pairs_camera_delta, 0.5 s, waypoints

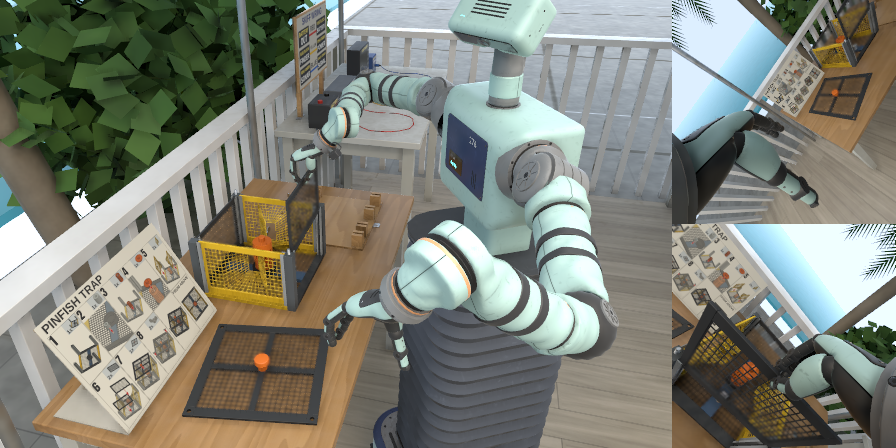R -91 -115 1451, -7 84 54, -98 -17 14, 0, tips 13 32 104, 20 45 105, 6 44 105. L 43 162 706, 2 86 52, 85 26 -45, 81, tips 13 10 103, 18 -89 104, 3 -90 105. Base. Camera 972, -2 -86 -52

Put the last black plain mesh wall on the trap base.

R: position x=+2 y=+76 z=+49 rotation rx=-1.0 ry=+0.1 rz=-0.1 thumb thumb_x=+4 thumb_y=+27 thumb_z=-14 index index_x=-3 index_y=-13 index_z=-6 middle middle_x=-2 middle_y=-14 middle_z=-8 | L: position x=+0 y=+0 z=+0 | base forward=+0 left=+0 turn_left=+0.0
